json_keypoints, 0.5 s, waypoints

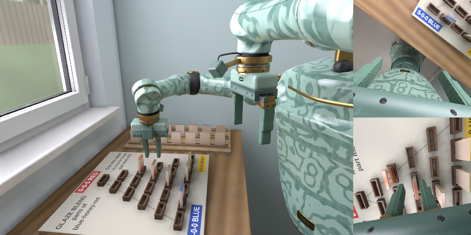R 494 -322 102, -4 -10 -99, -93 37 0, 28. L 329 -14 275, 0 0 -100, -7 -100 0, 110. Base. Camera 611 428 466, -25 -92 -31, -96 28 -4
{"right": {"points": [498.6, -309.3, 221.3, 516.3, -330.7, 102.1, 471.2, -312.9, 102.0]}, "left": {"points": [328.6, -14.0, 395.3, 323.8, -78.9, 275.3, 333.4, 50.8, 275.3]}, "base": [0.0, 0.0, 0.000]}

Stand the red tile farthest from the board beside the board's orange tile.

{"right": {"points": [462.7, -488.9, 235.8, 492.7, -512.6, 119.5, 445.1, -521.4, 119.1]}, "left": {"points": [328.3, -14.5, 395.3, 323.5, -79.3, 275.3, 333.1, 50.4, 275.4]}, "base": [0.0, 0.1, 0.000]}
